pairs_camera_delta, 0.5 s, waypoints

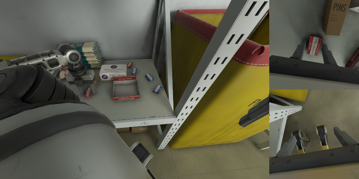R 271 95 176, 0 70 72, 69 52 -51, 110. L -247 10 539, 0 70 72, 100 -6 6, 46. Base. Head 47 46. Camera 921, 0 -70 -72

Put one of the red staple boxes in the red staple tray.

R: position x=+0 y=+0 z=+0 | L: position x=+0 y=+0 z=+0 grip=-19 | base forward=+0 left=+0 turn_left=+0.0
